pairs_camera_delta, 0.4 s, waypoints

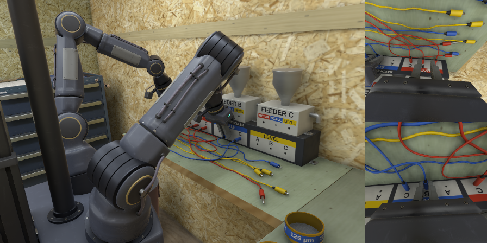R 170 50 1035, 38 77 51, -61 -20 77, 12. L -21 -41 1118, 38 77 51, -61 -20 76, 22. Base. Camera 1180, -5 -95 -30

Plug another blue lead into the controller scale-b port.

R: position x=+1 y=-1 z=+0 rotation rx=+0.8 ry=+0.1 rz=-0.6 grip=+15 | L: position x=+1 y=+0 z=+1 rotation rx=+0.0 ry=+0.0 rz=+0.0 | base forward=+0 left=+0 turn_left=+0.0
